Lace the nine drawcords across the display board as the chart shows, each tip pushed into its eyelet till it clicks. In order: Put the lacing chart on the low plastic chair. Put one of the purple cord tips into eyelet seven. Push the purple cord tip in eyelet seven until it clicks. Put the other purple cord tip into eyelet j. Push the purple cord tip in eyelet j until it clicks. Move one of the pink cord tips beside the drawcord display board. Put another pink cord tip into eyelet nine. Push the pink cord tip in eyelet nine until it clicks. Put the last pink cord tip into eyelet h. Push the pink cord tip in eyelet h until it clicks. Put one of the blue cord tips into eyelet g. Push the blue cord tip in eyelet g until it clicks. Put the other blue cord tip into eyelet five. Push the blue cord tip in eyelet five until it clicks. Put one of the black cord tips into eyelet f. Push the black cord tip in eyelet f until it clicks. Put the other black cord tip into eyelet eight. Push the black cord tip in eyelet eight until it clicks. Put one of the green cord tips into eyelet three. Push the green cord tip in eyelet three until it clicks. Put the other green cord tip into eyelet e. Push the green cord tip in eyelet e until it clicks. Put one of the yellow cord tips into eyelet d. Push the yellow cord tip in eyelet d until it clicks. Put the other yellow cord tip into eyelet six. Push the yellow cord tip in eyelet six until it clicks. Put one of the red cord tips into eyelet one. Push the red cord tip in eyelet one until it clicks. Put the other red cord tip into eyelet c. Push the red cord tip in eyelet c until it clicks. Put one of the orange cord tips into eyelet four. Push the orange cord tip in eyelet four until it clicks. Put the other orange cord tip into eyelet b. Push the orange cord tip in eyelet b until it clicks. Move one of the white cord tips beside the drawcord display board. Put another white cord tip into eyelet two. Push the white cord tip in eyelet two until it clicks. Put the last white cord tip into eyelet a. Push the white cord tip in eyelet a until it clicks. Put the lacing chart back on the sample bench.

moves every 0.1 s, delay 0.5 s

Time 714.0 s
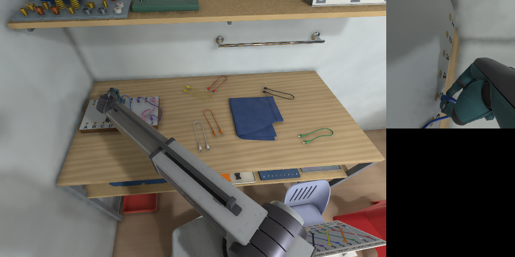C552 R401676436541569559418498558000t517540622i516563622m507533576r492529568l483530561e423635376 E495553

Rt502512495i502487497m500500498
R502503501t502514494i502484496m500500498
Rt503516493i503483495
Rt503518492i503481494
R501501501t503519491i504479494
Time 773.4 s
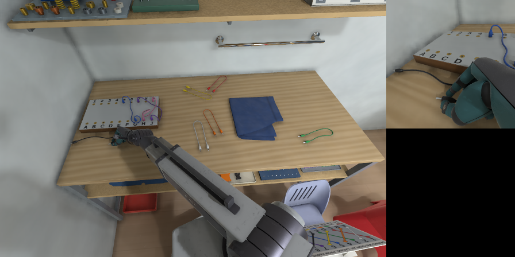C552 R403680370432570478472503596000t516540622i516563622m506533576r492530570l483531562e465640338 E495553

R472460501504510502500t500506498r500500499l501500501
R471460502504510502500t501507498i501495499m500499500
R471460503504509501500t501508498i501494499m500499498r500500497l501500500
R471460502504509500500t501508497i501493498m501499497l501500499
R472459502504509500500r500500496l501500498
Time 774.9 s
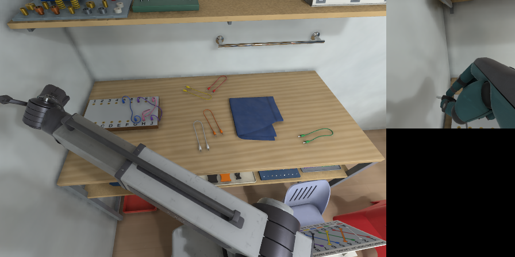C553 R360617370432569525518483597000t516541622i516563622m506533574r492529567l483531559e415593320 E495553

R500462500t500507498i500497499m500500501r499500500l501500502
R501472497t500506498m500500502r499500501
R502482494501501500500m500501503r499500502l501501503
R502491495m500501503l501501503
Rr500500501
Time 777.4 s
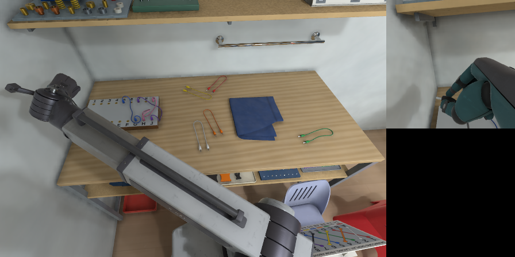C553 R382614376434568532525479595000t516541622i516564622m506534577r492529570l483531562e432592321 E495553

R541527514
R540528513499500500500
R539529513
R538531513
R533535511
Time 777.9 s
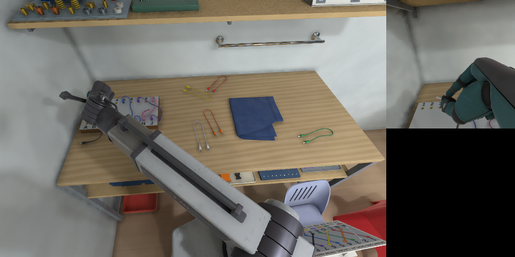C553 R404628383434568532525479595000t517541622i516563622m507533575r492529567l483531560e454605326 E495553

R524538509
R502539504
R481538500499501500500
R467535498
R463532497
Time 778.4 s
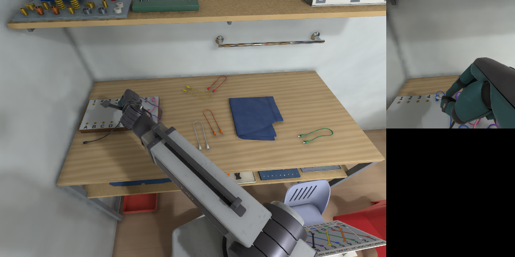C552 R425641393434568531525480595000t517541622i516563622m507533575r492529566l483531559e472614333 E495553

R466531497
R473531497
R483528498
R491524499t500507497i501495499m500500498l501500500
R497518500m500500499r499500499l501500501
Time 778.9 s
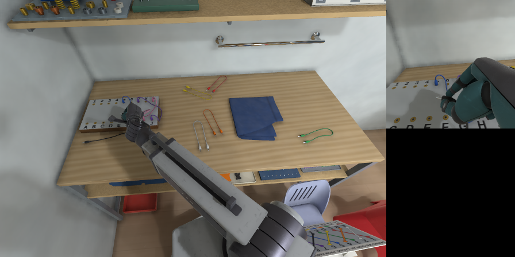C552 R415661393434568532526481595000t517541622i516563622m507533575r492529566l483531559e462630334 E495553

R500511501t499505498i500496499m500500501r499500501l501500502
R502505501t500505498m500500503r499500502l500501503
Rl500501504
R501500501499500500500m500500503r500500501
hold
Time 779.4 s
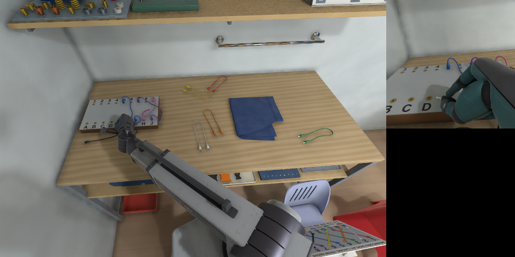C552 R406675392434568532526481595000t516541622i516563622m507533574r492529566l483531559e453642334 E495553

hold
R501504503
R502508504
R502508503
R501506502
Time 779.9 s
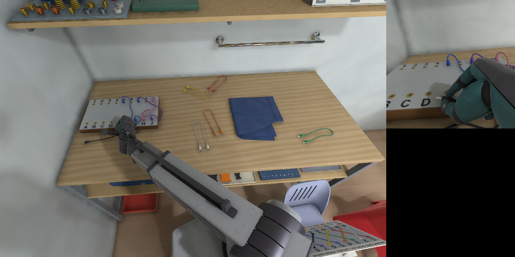C552 R406677392434568531525481595000t516541622i516563622m507533576r492529570l482531562e453643334 E495553

R501506502
R501506502501500500500
Rt498504499i501496500m500501502r499500500
hold
Rt497504499i501496499m500501502l501500502
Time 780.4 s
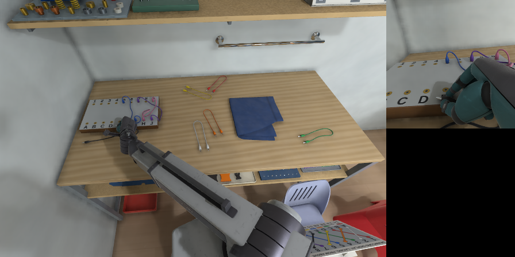C552 R406680393434568531526481595000t517541622i516563622m507533576r492529570l482531562e453646335 E495553

R500502501r500500501
Rt498507498i500494499m500500502
R500501501t499511496i501489498m500499500r500500498l501500500
R500500501t499513495i501487497m500499497r500499496l501500497
R500498501m500499496l501500496
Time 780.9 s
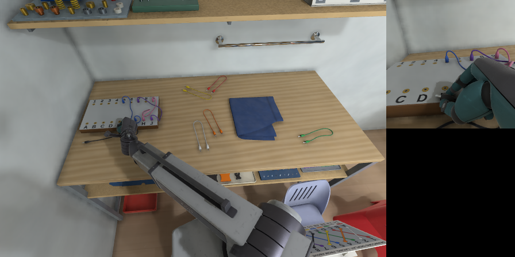C553 R406685389434568532525480595000t517541622i516564623m507534578r491530570l482531563e453652332 E495553

R500496501t500513494m500499496r500499496l501500496
R501491501t500510496i501492498m500499496r500500496l501500497
R501485501499499500500t500506497i501495499l501500499
R501477502498498498500t500506498m500500499r500501499l501500501
R501471505498498495500i501494499m500500502l501500503
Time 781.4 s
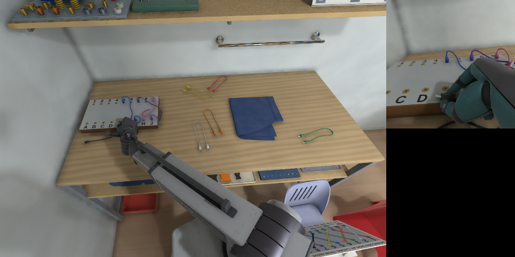C553 R406685389434568532525480595000t516541622i516563622m507534576r492529569l482531561e453651332 E495553

R502468508497496491500r500501501
R502467509496494488500
R502469510496494487500i501493499l501500502
R501472510496494486500m500500502
R501474510497493486500
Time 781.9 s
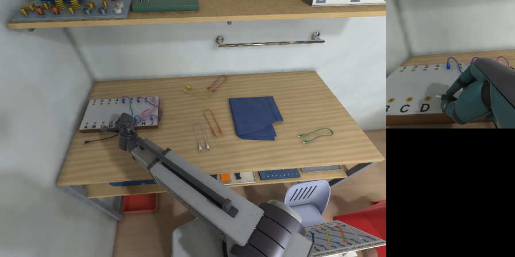C552 R406671394436571529523481596000t516541622i516564622m507533574r492529567l483531559e453637337 E495553

R501476510497492486500i500494499r499500500
R502477509497492485500
R502479509498493485500
R501482509499493485500
R501485508499493485500
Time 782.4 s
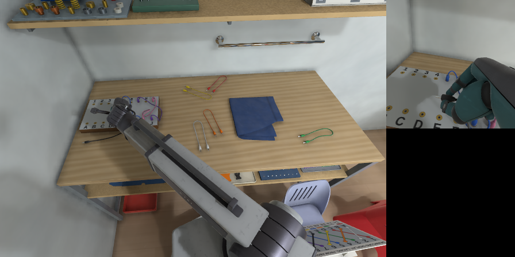C552 R407654398456588516506485599000t516540622i516563622m507533575r492530568l483531561e450616345 E495553

R501488507500493485500
R501490506500492485500
R501494505500492485500
R502496504501492485500
R502499503502492485500
